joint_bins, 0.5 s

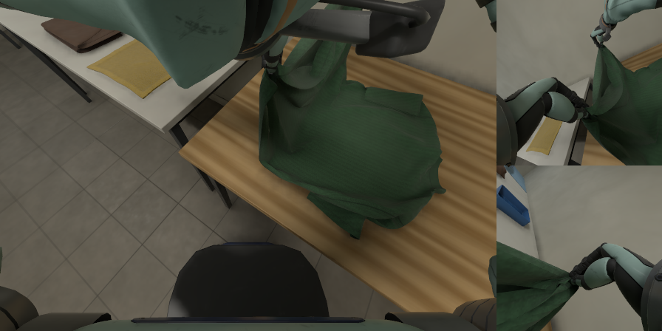R joints 89 65 -43 83 68 -58 41, 753 -252 272, 57 1 -82, 79 27 55, 0, tips 9 32 104, 17 37 104, 4 43 106. L joints 124 43 -59 127 112 -128 152, 434 -34 272, 28 -19 -94, -95 4 -30, 0, tips 11 -33 105, 18 -41 105, 4 -41 105. Torso joints 131. Base. Head 0 48. Camera 213 -1 413, 43 0 -90, 0 -100 0

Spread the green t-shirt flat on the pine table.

131 130 129 130 130 125 129 0 128 128 128 128 128 128 128 128 128 133 129 129 127 132 127 128 0 128 128 128 128 128 128 128 128 128 124 128 128 128 128 128
